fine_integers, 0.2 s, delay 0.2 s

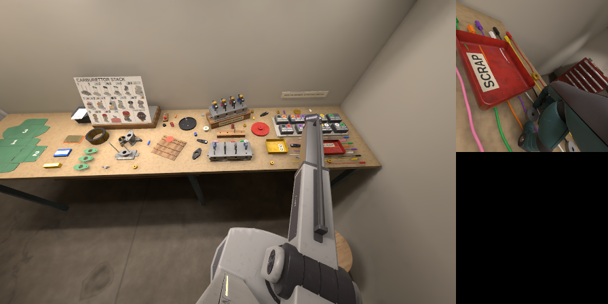R 765 -135 848, 0 1 -100, -67 -74 -1, 13, tips 18 25 104, 18 70 105, 6 36 87, -9 32 79, -18 32 70. Base. Camera 23 195 1678, 54 20 -82, 34 -94 0
76522,-13504,84839,-29262,11225,63,1269,1761,2548,10396,1760,7025,10521,616,3608,8672,-853,3155,7850,-1816,3206,7031,0,0,0

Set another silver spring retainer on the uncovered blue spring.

76515,-13553,84555,-29259,11224,50,581,1776,2875,10415,1862,6391,10503,583,3565,8683,-853,3157,7752,-1801,3198,7027,0,0,0
